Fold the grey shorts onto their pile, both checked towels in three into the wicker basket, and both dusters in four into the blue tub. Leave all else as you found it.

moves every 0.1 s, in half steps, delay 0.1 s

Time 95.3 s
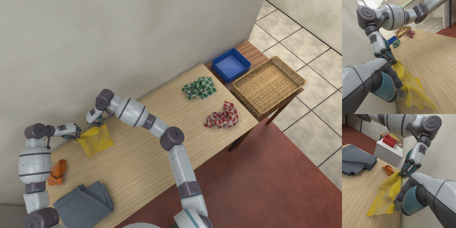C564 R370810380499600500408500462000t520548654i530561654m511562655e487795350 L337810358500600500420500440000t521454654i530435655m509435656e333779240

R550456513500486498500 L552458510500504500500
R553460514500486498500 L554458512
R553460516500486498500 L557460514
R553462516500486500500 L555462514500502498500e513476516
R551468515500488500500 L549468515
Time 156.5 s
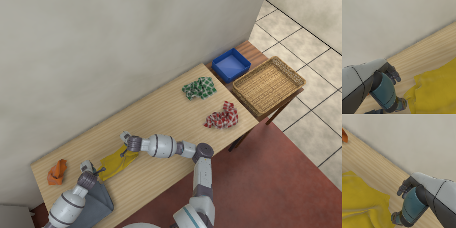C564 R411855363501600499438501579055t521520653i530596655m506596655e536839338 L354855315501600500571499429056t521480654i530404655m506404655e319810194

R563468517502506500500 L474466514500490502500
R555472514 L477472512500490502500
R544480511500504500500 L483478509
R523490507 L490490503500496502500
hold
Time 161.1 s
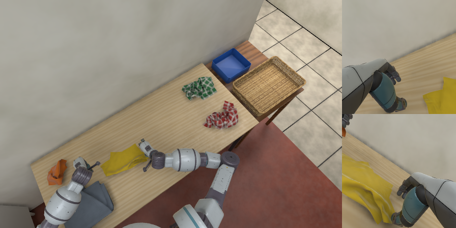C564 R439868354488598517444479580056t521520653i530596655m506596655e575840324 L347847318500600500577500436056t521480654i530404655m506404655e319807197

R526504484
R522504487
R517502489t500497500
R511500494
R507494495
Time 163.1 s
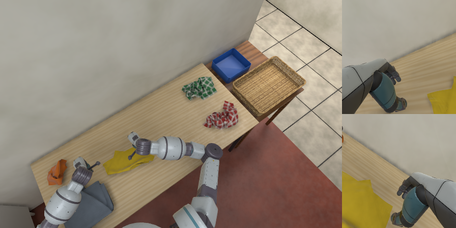C564 R422850360499600501443498582056t521519653i530596655m506596655e549837337 L347847318500600500577500436056t521480654i530404655m506404655e319807197

R466492515498500498500e463492512
R481494509
hold
hold
hold
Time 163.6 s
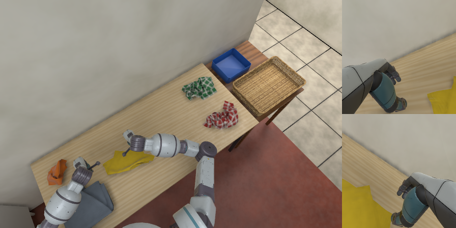C564 R416849363500600500443500582056t521519653i530596655m506596655e540836340 L347848318500600500577500436056t521480654i530404655m506404655e319807197

R509504495500498500500t500502500i500499500m500499500 L517500504500506500500t500499500i500501500m500501500
R516510487500496500500t500503500i499498500 L533504507500512500500
R522516485500494500500t501508499i499495499m500497499 L546508507498516500500
R524520482500492498500t500501500i500499500m500499500 L548512509498520500500
R522522483500492498500t500498500i500501500 L548518509500522500500
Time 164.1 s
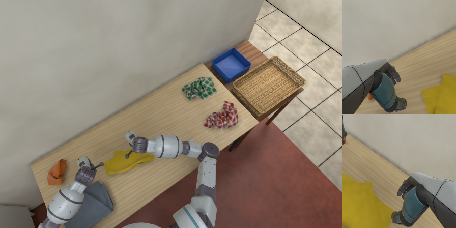C564 R420851360500600500440500580049t522524653i529593654m506594654e544837338 L354848319500600499571500429054t521479654i530405655m506405655e319808199

R518522485502492498500m500501500 L544524508500520500500
R514526488500492498500 L539526506498520500500e503508508
R513526490500492498500 L537528506498520500500e503506508
R511528494500492498500 L533532505500522500500e504512501
R507530495502494498500 L531538503498520502500e504516501
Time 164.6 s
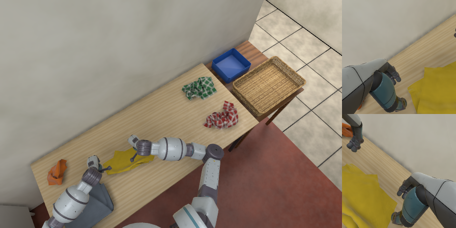C564 R424857357502600501434501575053t521521653i530594654m506595654e550838336 L365855321499600498556499417054t521479654i530405655m506405655e321810201

R505528495502494500500 L523538503498518502500e504514499
R504524497502494500500 L518536501500514500500e504512497
L510524498500508500500
R500506500 L504510499
hold
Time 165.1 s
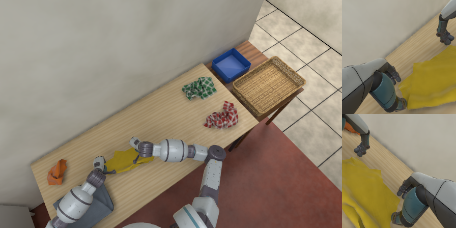C564 R425863356503600502431501572053t521521653i530594654m506595654e554839334 L370863322497600498545499411054t521479654i530405655m506405655e321814201

hold
hold
hold
L498498500
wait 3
R500504500 L500506502
R500510500 L500512502
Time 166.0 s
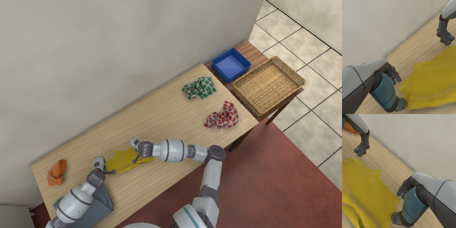C564 R425863356503600502431501572053t521521653i530594654m506595654e554839334 L370863322497600498545499411054t521479654i530405655m506405655e321814201

R500514500 L500516502
R500516500498500500500 L500516502
R498516500 L502516500500500498500
R498516500 L502518500
R500516500 L502518502
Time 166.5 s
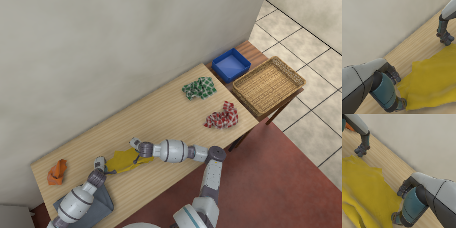C564 R425867356503600501431501572053t521521653i530594654m506595654e554840333 L370867322498600498545499411054t521479654i530405655m506405655e322816201

R500516500 L500518502
R500514500 L500514502
R500512500 L500512500
R500508500
hold
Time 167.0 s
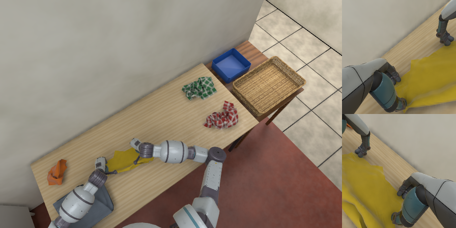C564 R425870356503600501431501572053t521521653i530594654m506595654e555842332 L370871322498600498545499411054t521479654i530405655m506405655e323818201

hold
R500504500498500498500 L500506500
Rt500500501i501501501 L500508500t500501499
hold
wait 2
Rt500503500i500497500m500499500 Lt500499500i500502500m500502500
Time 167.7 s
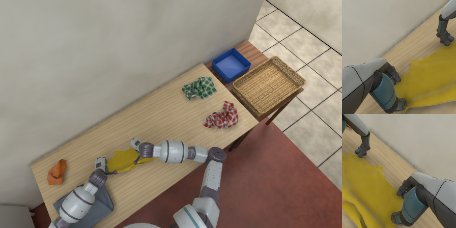C564 R425870356503600501431501572053t521521654i530595655m506595654e555842332 L370871322498600498545500411054t521479653i530405655m506405655e323818201

Rt500506500i500494500m500495501 L500508500498500498500t500496501i500505500m500505500
Rm500495500 Lm500505500
Rt500506500i500494500m500495500 Lt500496500i500505500m500505500
Rt500505500i500494500m500494500 Lt500496500i500505500m500505500
Rt500505500i500493500 Lt500496500i500505500m500505500
Rt500506500i500493500m500495500 Lt500496500i500505500m500505500
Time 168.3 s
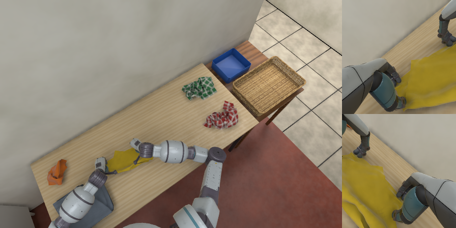C564 R425870356503600501431501572040t521528654i530588655m506588655e555842332 L370871322498600498545499411044t521474653i529409655m506412654e323818201

Rt500506500i500493500m500494500 Lt500496500i500505500m500505500
Rt500506500i500493500m500494500 Lt500496500i500505500m500505500
Rt500506499i500493499m500494499 Lt500496500i500505500m500505500
Rt500507499i500493499m500494499 Lt500495500i500506500m500505500
Rt500506500i500494500m500495500 Lt500495500i501506500m500505500
